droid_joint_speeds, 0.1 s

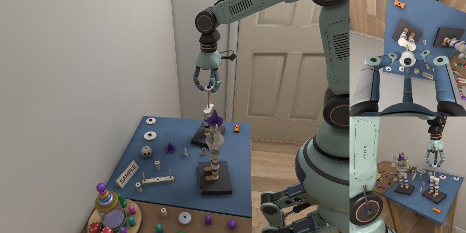R joints 14 4 102 3 65 -91, 408 -93 1060, 0 1 -100, 24 97 1, 33, tips 0 -25 146, 21 12 146, -21 12 146. Torso joints 225. Base. Camera 303 760 1549, 23 -78 -59, -97 -23 -8

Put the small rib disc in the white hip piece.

[-0.01, 0.09, 0.19, 0.01, -0.27, -0.01, 0.87, 0.000, 0.000, 0.000, 0.000, 0.000, 0.000, 0.000, 0.000, 0.000, 0.000, 0.000, 0.000, 0.00]
